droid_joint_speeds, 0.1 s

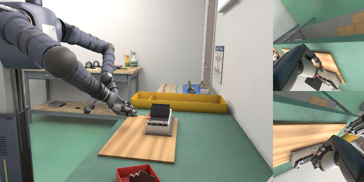R joints 66 30 -113 114 -5 -62 -22, 510 -50 82, 96 -15 -22, -4 75 -66, 6, tips 15 32 124, 15 62 126, 6 43 74, -10 41 66, -21 39 60. L joints 65 51 -114 119 0 -37 -43, 468 133 48, 93 -10 -35, 33 63 70, 0, tips 15 -37 125, 16 -56 126, 6 -44 66, -10 -42 59, -21 -40 55. Torso joints 814. Base. Camera 630 -1007 373, -11 97 -19, 99 12 1

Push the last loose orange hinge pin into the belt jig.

[0.14, 0.72, -0.13, 0.30, -0.48, 1.04, -0.02, 0.94, 0.000, 0.000, 0.000, 0.000, 0.000, 0.000, 0.000, 0.000, 0.000, 0.000, 0.000, 0.000, 0.000, 0.000, 0.000, -0.16, -0.20, 0.13, 0.01, -0.14, -0.31, 0.11, 1.00, 0.000, 0.000, 0.000, 0.000, 0.000, 0.000, 0.000, 0.000, 0.000, 0.000, 0.000, 0.000, 0.000, 0.000, 0.000, -0.001, 0.000, 0.000, 0.00]
